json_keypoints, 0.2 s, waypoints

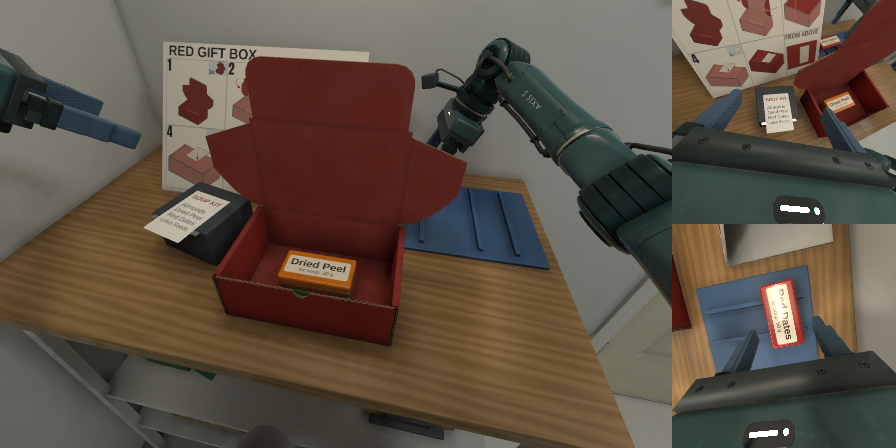R 640 -301 78, 13 40 -91, 94 -34 -1, 75. L 538 183 251, 46 -61 -64, -82 -57 -4, 110. Base. Camera 113 -16 406, 75 -15 -64, -19 -98 0
{"right": {"points": [624.8, -348.7, 187.6, 595.9, -284.9, 79.2, 685.0, -317.5, 77.8]}, "left": {"points": [483.1, 256.4, 327.9, 485.2, 145.9, 247.8, 591.7, 220.1, 253.6]}, "base": [0.0, 0.0, 0.000]}

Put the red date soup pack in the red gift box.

{"right": {"points": [624.4, -347.8, 188.5, 596.2, -284.3, 79.8, 685.1, -317.1, 78.9]}, "left": {"points": [483.0, 256.2, 327.9, 485.0, 145.7, 247.9, 591.6, 219.8, 253.7]}}
